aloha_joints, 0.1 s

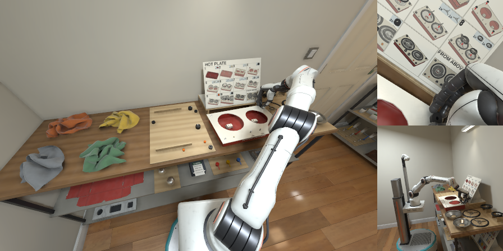R joints 42 49 46 10 75 -79, 712 -432 94, 0 0 -100, 99 13 0, 17, tips 22 42 177, 34 79 178, 9 83 178, -14 61 80, -31 59 72. Torso joints 432. Base. Head -5 45. Camera 23 148 622, 70 -6 -71, -9 -100 0
[0.733, 0.847, 0.797, 0.171, 1.308, -1.381, 0.13, 0.022, 0.042, 0.177, 0.034, 0.079, 0.178, 0.009, 0.083, 0.178, -0.014, 0.061, 0.080, -0.031, 0.059, 0.072, 0.432, 0.000, 0.000, 0.000, -0.087, 0.787]

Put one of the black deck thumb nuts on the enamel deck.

[0.733, 0.847, 0.799, 0.171, 1.305, -1.382, 0.15, 0.022, 0.041, 0.177, 0.034, 0.081, 0.178, 0.009, 0.085, 0.178, -0.014, 0.061, 0.079, -0.031, 0.059, 0.072, 0.432, 0.000, 0.000, 0.000, -0.087, 0.784]
